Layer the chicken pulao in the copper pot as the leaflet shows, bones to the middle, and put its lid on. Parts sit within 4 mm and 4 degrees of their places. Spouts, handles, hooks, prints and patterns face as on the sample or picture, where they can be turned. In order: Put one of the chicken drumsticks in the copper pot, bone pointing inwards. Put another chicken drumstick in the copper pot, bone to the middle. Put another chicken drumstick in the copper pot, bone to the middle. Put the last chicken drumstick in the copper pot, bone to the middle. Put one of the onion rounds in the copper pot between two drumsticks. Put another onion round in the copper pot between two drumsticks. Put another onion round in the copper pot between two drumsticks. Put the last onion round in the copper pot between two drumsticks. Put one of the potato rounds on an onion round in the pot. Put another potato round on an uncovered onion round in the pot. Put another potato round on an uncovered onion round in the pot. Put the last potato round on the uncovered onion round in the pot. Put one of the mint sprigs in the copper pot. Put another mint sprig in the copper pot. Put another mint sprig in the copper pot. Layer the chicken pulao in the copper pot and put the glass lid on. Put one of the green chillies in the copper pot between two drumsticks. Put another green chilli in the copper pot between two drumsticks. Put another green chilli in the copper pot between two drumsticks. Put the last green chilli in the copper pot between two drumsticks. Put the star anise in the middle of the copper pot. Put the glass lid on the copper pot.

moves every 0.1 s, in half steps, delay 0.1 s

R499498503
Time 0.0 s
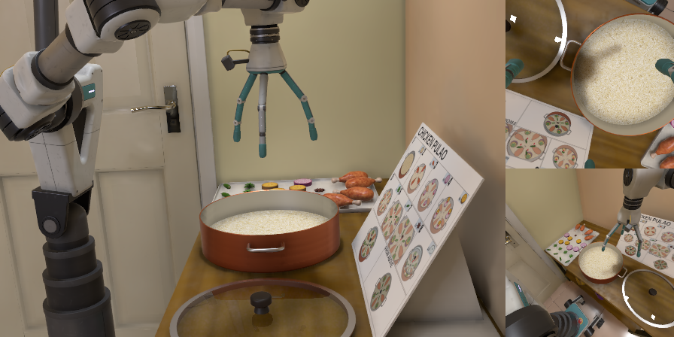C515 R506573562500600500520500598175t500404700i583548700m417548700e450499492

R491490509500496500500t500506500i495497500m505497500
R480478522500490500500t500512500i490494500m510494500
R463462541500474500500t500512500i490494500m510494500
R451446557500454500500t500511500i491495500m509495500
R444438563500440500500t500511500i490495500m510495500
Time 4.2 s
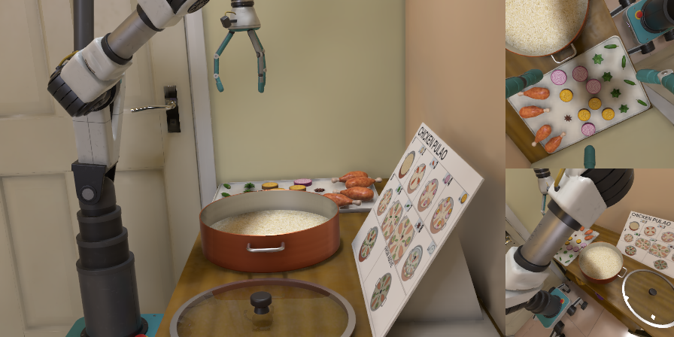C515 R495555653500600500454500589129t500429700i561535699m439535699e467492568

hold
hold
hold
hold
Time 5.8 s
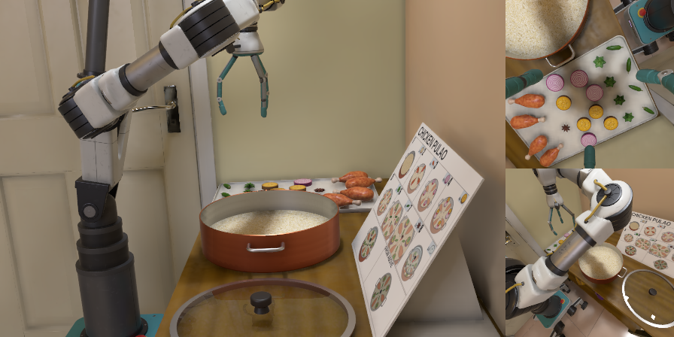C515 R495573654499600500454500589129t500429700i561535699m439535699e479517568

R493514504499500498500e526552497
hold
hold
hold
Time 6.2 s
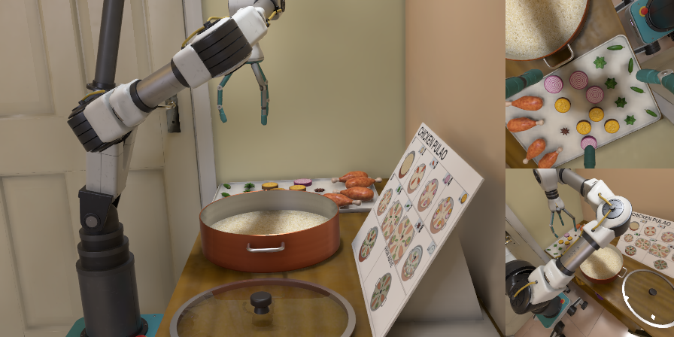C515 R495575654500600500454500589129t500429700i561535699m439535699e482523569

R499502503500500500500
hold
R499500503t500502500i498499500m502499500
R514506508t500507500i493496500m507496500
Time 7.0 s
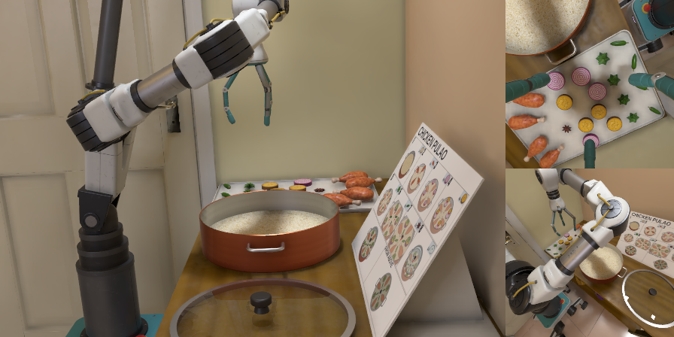C515 R501579656500600500454500589102t500441700i549529699m451529699e485526572

R604556543506512499500t500512500i489494500m511494500
R609560544508514498500t500512500i490494500m510494500
R610560546508514498500t500505500i496497500m504497500
R610562546510514497500t500505500i497498500m503498500
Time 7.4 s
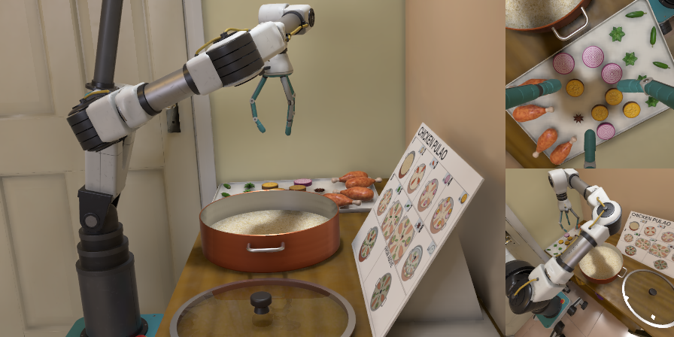C515 R519589664500600503461497592072t500457700i536521699m464521699e491533580

R610562546510514497500t500508499i491495499m509495499
R609564544510516497500t500502500i499499500m501499500
R608564545509516500500t500499500i501501500m499501500
R608566545509516500500
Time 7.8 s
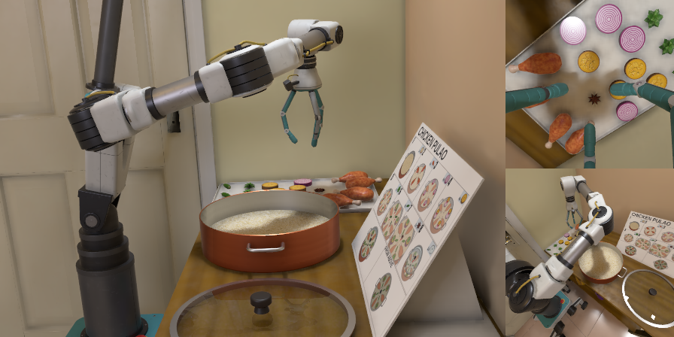C515 R539600672500600509469492595062t500462699i532518699m468518699e496541590

R606566546509514500500
R606568546508514498500
R603570546508514498500t500501500
R595568543508512498500
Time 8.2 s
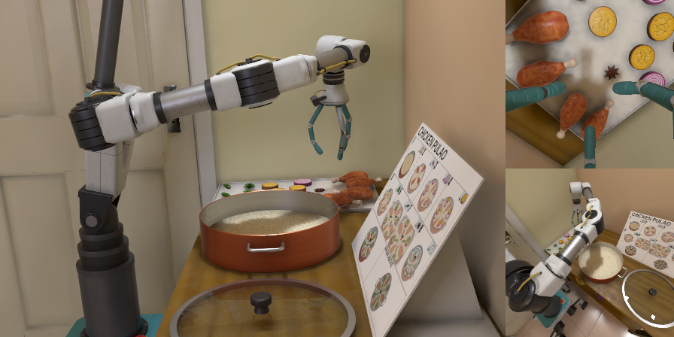C515 R557612680500599514477487596066t500460700i534520699m466520699e499550605

R583564538505510497500
R563554531
R543544524
R525532516501502497500
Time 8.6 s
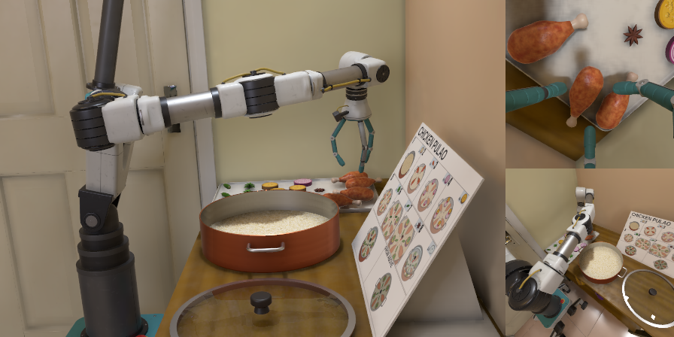C515 R572623686501599517482484597066t500461700i534520699m466520699e498558624

R512520509
hold
R497502502
hold
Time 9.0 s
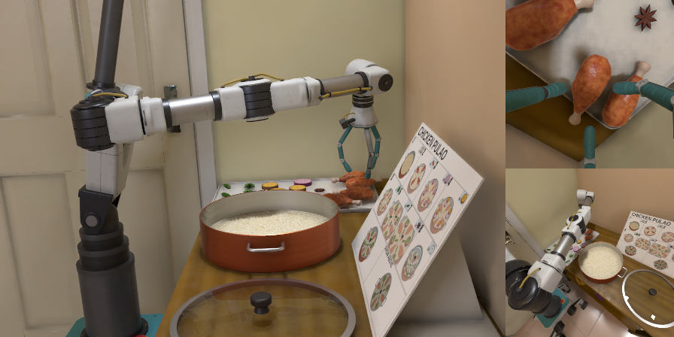C515 R575627688501599517483483597066t500461700i534520699m466520699e497560628

hold
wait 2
R494498501
R491498500
hold
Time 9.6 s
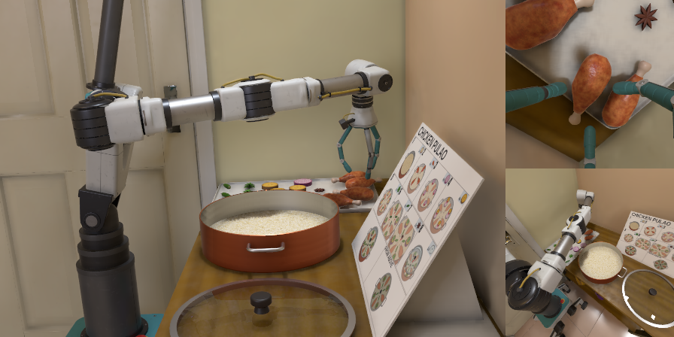C515 R575627688502599517483484597066t500461700i534520699m466520699e497560627

hold
hold
hold
R495506503
R495514503
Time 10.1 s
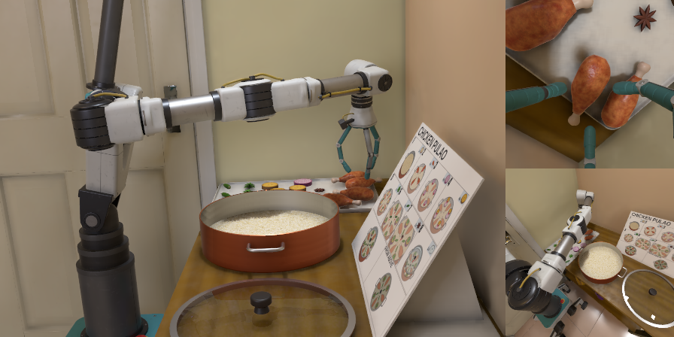C515 R574627688502599517483484597066t500461700i534520699m466520699e497560627

R494526506
R494532506
R495536507
R495536507
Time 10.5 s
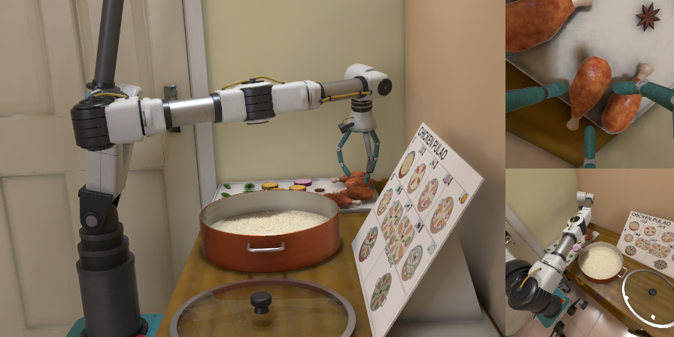C515 R574631689502599517483484597066t500461700i534520699m466520699e497563627

R496528505
R496518505
hold
hold
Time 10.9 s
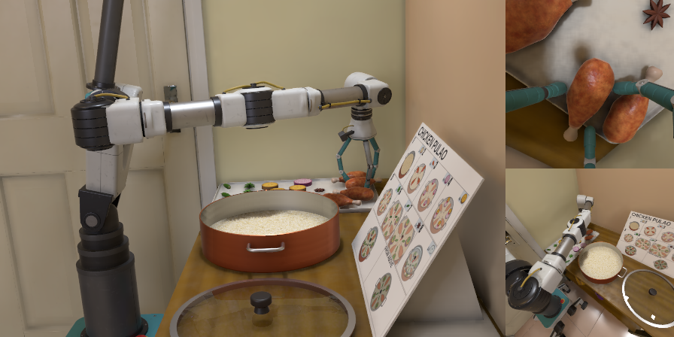C515 R574636689502599517483483597066t500461700i534520699m466520699e497565629

hold
hold
Rt500505500i496498500m504498500
hold
Rt500505500i496498500m504498500
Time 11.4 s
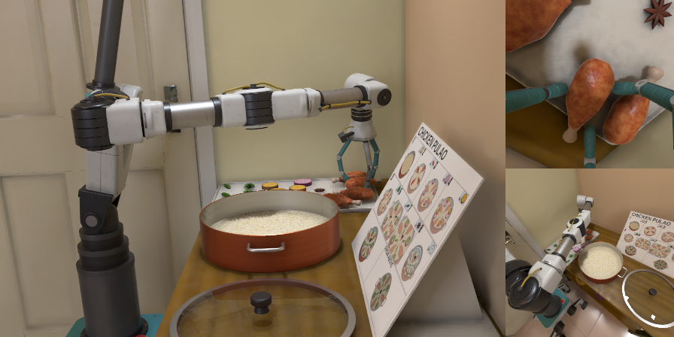C515 R574636690502599517483484597059t500465700i531518699m469518699e497565629

Rt500505500i496498500m504498500
Rt500501500i496497500m504498500
Ri501500500m504497500
Rt500504499i497497499
Rt500510498i492495498m506496498
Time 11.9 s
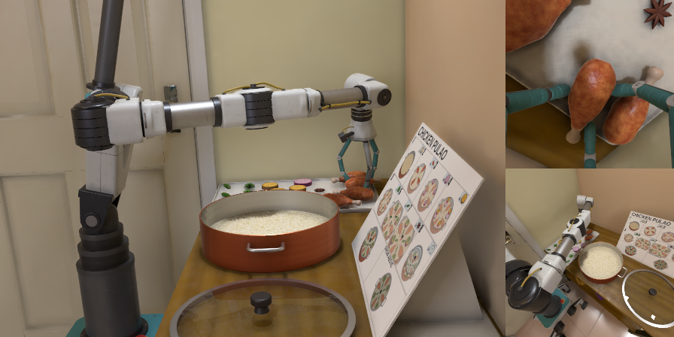C515 R574636690502599517483484597054t500466700i530518699m473516699e497565629

R495492498
R495480498i492494498m506495498
R492462493500498500500
R487446484500496500500i493493499
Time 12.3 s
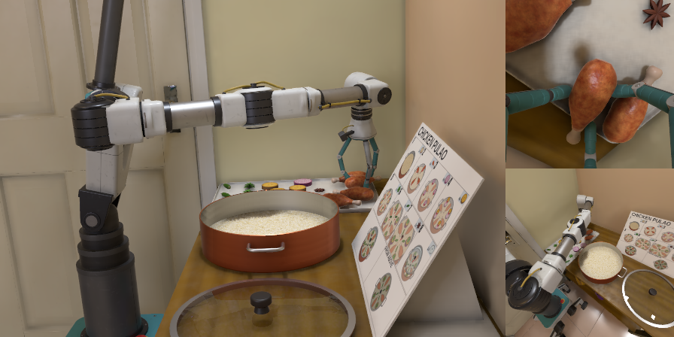C515 R574634689502599517483484597051t500468699i528518699m473516699e497564628

R478436464499486498500
R468436438496474497500
R458442416494456494500
R453450403492436493500
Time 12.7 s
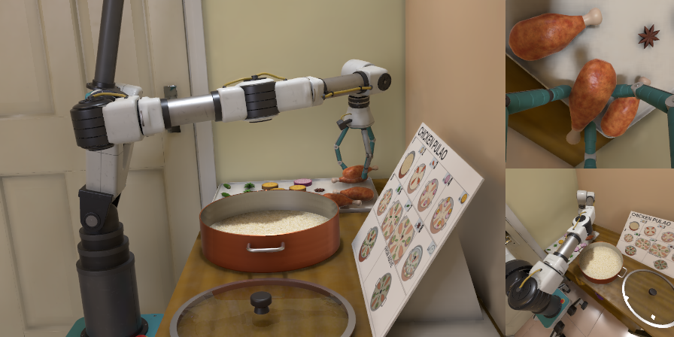C515 R570624680501599515469486594051t500468699i528517699m473516699e499557612

R450458402490420494500
R451466404490412494500i494492498
R453470407490410494500
R453474407489410497500
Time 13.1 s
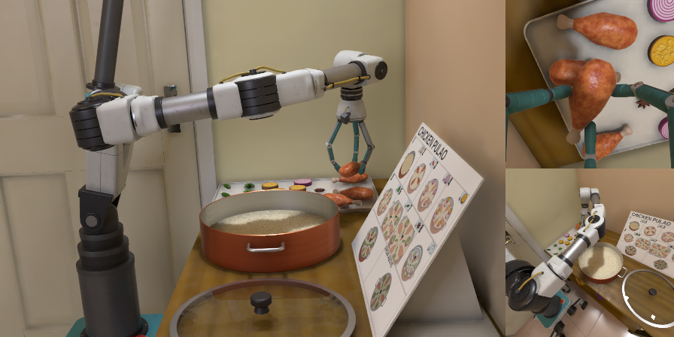C515 R562618663500599510427493568051t500468699i528517699m474516699e498552592

R453476407489408497500
R455478406490408499500
R455480406491408500500
R455482406492410502500m505494499e475486427
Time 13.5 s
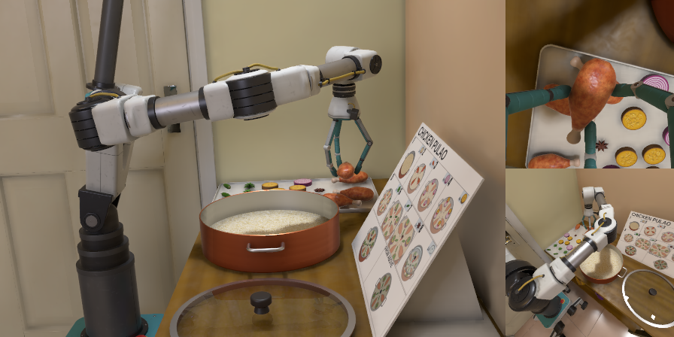C515 R554614646498600504402497521051t500468699i529517699m474516699e495549578

R453484407490410503500
R452484405491410505500
R452484405492408507500
R454488404493408508500
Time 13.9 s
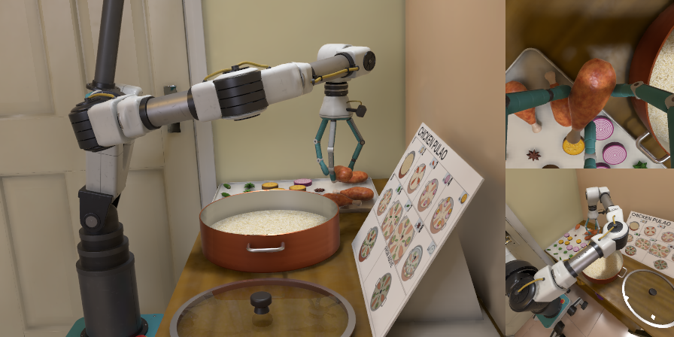C515 R546612628496600497406495467051t500468699i528517699m474516699e489547564

R454490404493408508500
R455492406494410510500
R453492403495410512500
R451494399493412513500
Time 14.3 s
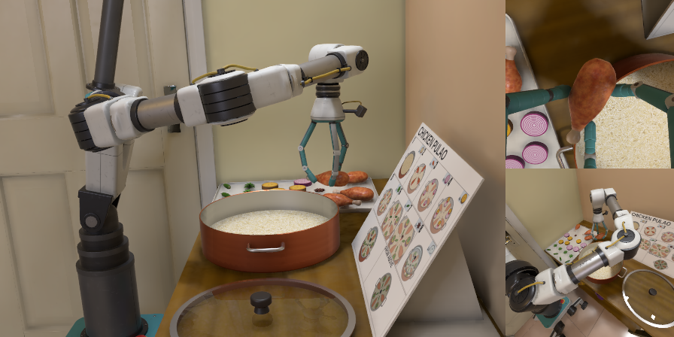C515 R538611611494599491437489423051t500468699i528517699m473516699e482547552

R450498397495420512500
R452502401495436512500
R457508414498458508500
R467514432498476505500m504495499e458508453
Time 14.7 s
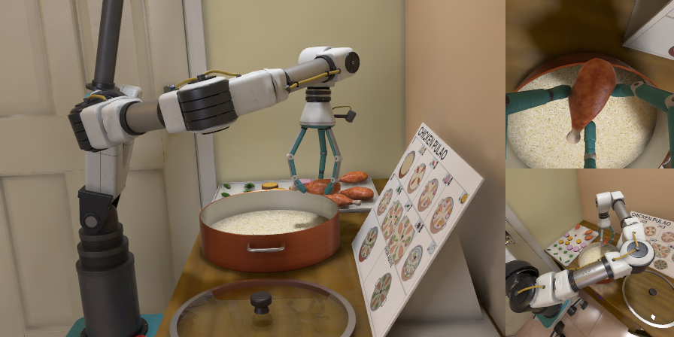C515 R530611593493599486473484405051t500468699i528517699m473516699e473549540

R476516456499488503500
R486512476
R492508490
hold
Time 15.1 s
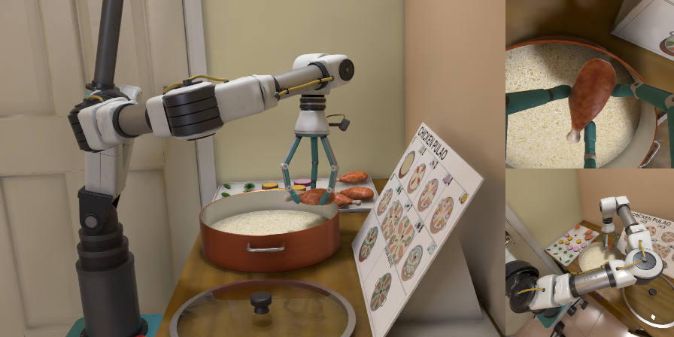C515 R527614587492599485479484404051t500468699i528517699m473516699e469549536

hold
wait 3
R502496503
hold
hold
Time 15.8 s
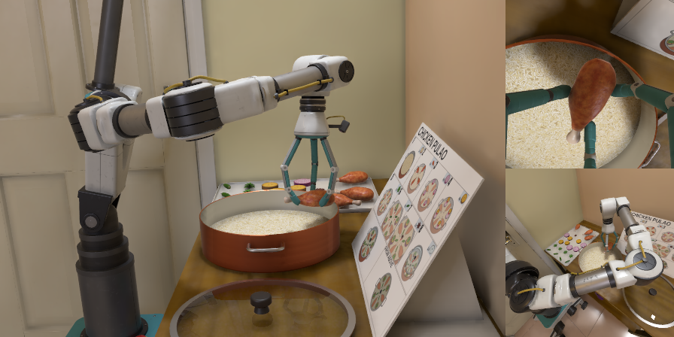C515 R527614587492599485478484404051t500468699i528517699m473516699e469549536

R499498503
Rt500507499i494492498m503494499
hold
hold
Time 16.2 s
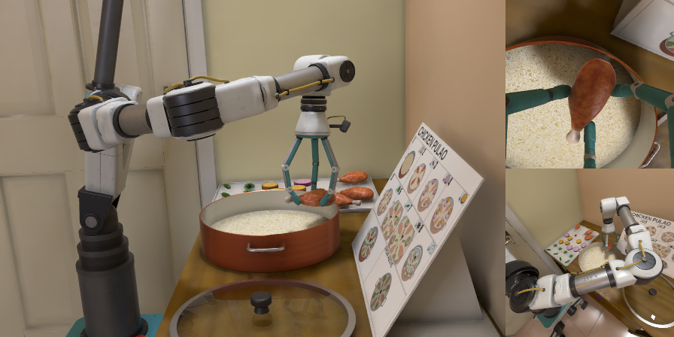C515 R528614587492599485478484404051t500467700i528516699m473515699e469549536

R496510505
R492526507500502500500
R491548509
R491558509500504500500
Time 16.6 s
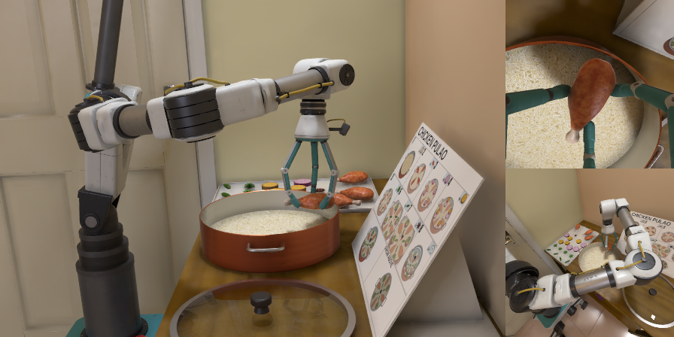C515 R527619587492599485478484404051t500467700i528516699m473515699e469551536

R492556507
R493546504
R497530502
R497518502
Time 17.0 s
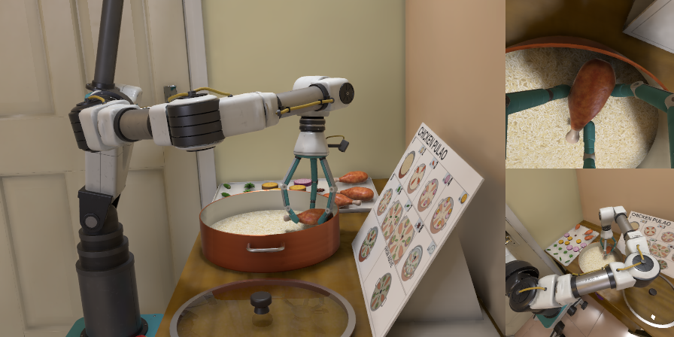C515 R526628588492599485477483404051t500467700i528516699m473515699e470555535

R499506503
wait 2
Rt500506499i496495499m503496499
Rt500502500i499498500m501499500
R498494501t500499500i501500500m499500500
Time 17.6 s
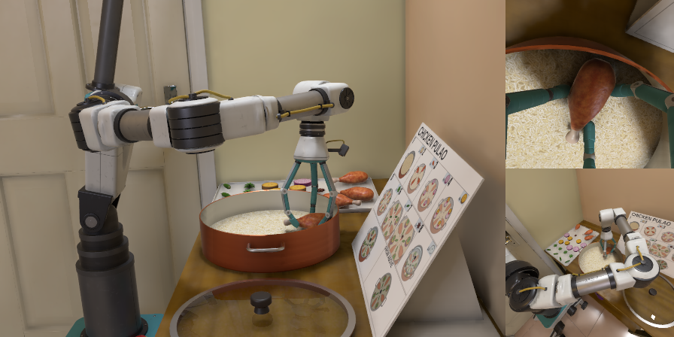C515 R526629588492599485476484404052t500467700i528516699m473515699e470556535

Rt500499500i501501500m499501500
R498492501t500499500i502501500m498501500
R497492504t500498500i502501500m497501500
R498484505t500498500i502501500m497501500
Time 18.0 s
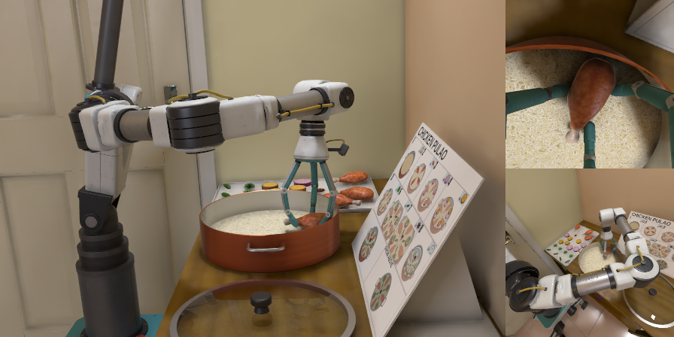C515 R526628588492599485476484404056t500465700i530518699m471516699e470556535

R499474507t500498500
R503454510
R508436518m499501500
R516424541500502500500
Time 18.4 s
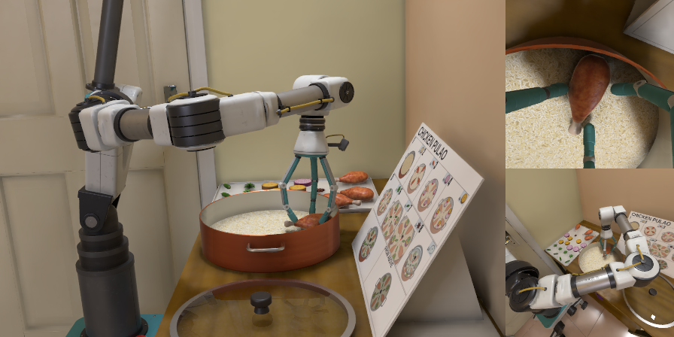C515 R527623589492599485476484404060t500462700i531518699m469517699e470553536

R527422570502504499500e540464551
R537442591503506501500e556470572
R543466606503508501500e562482582
R545492614504510500500e562496587
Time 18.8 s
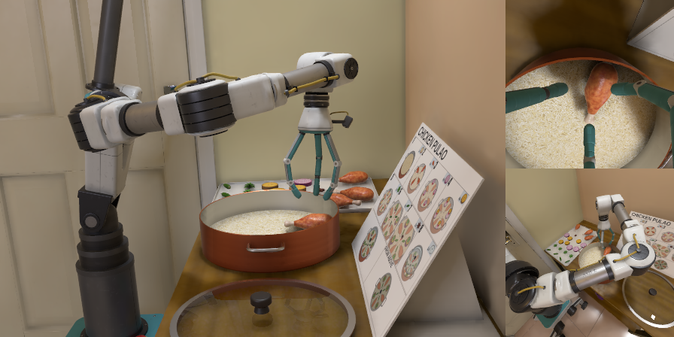C515 R532612601491599487474485405061t500462700i531518699m468518699e479547547

R547508618504510500500t500500499
R545518617504510500500
R544526615504508500500m500501501
R544534613507508501500
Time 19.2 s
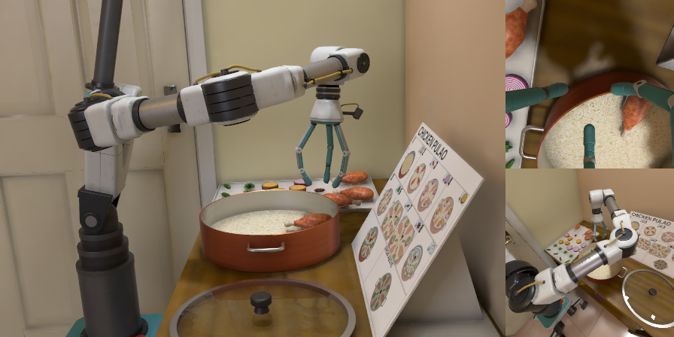C515 R540613621490599490468487406061t500462699i532518699m468518699e489549564

R542538609506508499500
R539538602506508499500
R532538590503506498500
R526534570502504499500
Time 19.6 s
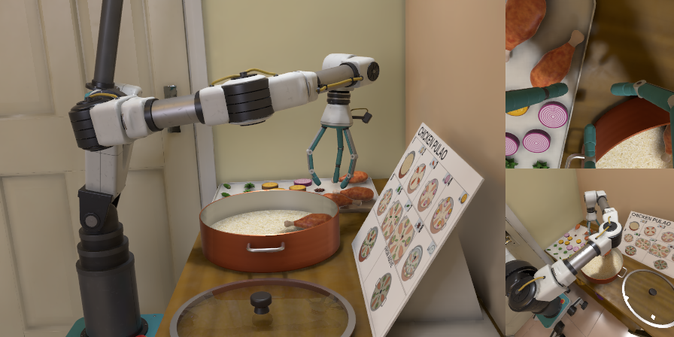C515 R547620639489599493464490407061t500462699i532518699m468519700e496553580

R518530552502502499500
R511520533
R505514518
R500506509
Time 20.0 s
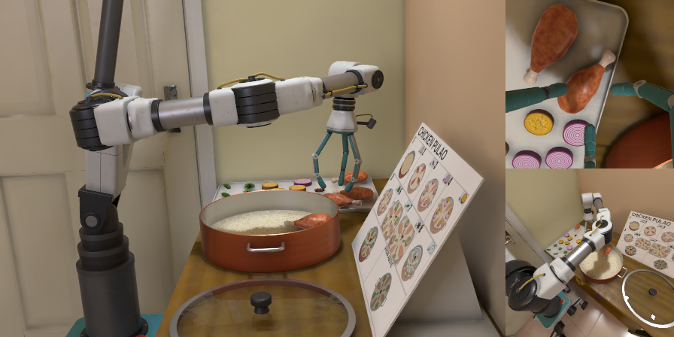C515 R551625648488599494463490408061t500462699i532518699m468519700e498556587

hold
hold
hold
R498506501t500498500i502501500m498501499
R496514500
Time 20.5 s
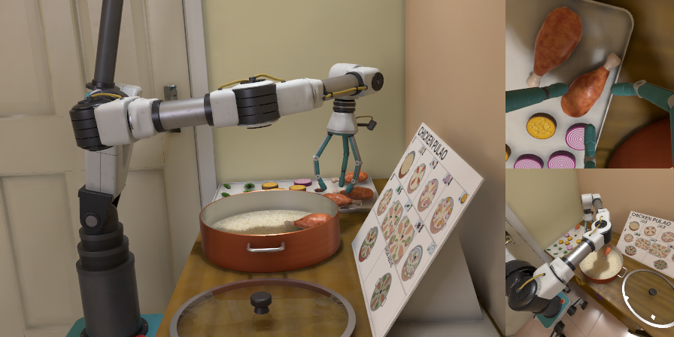C515 R551626649489599495463491408061t500462699i532518699m468519700e498556587

R496524500500502500500i502501500m498501500
R495530498
R493534499
R493534499
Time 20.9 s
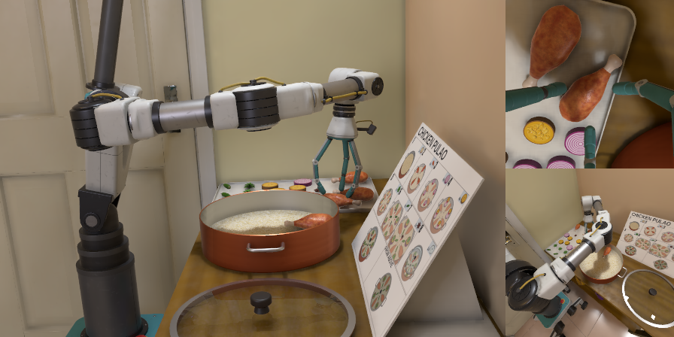C515 R551631648489599495462491408066t500461699i533519699m466520700e498559586

R494526501
R497516502
R497508502
hold
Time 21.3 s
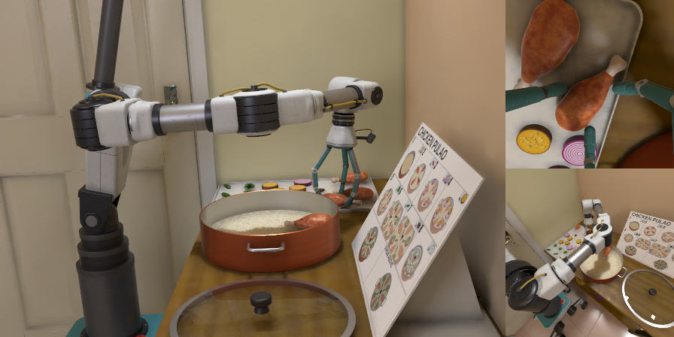C515 R550635648489599495462491408066t500461699i534519699m466520700e498561586

hold
hold
Rt500502501i498499500m502498500
Rt500504501i496498500m504497500
Rt500505500m504497500
